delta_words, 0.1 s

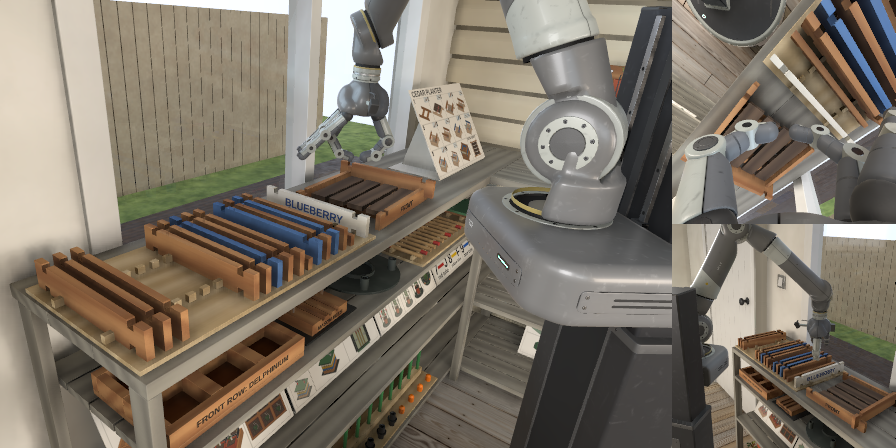R 64 286 1060, -4 100 0, -99 -4 -12, 12, tips 0 -19 158, 30 125 157, 0 16 160, -30 122 159. Base. Camera 448, 2 39 92, 100 -6 0

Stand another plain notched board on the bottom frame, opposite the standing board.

R left 19 down 5 near 24 tipnear 1 ccw 15 open 1t500500500i500500501m500500500r500504496 B500500500
